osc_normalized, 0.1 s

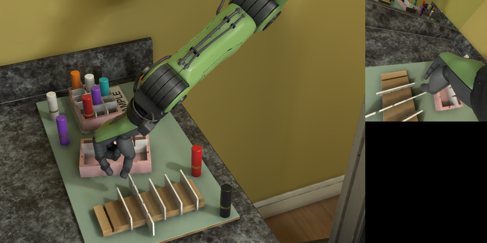R 427 -464 71, 8 8 -99, 24 -97 -6, 6, tips 15 32 124, 15 62 126, 6 44 74, -10 40 66. Base. Camera 1030 86 814, -66 -43 -61, -55 84 0

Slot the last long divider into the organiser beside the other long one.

[0.013, 0.055, 0.001, -0.005, -0.014, 0.123, 0.87, 0.000, 0.000, 0.000, 0.000, 0.000, 0.000, 0.000, 0.000, 0.000, 0.000, 0.000, 0.000, 0.000, 0.000, 0.000]
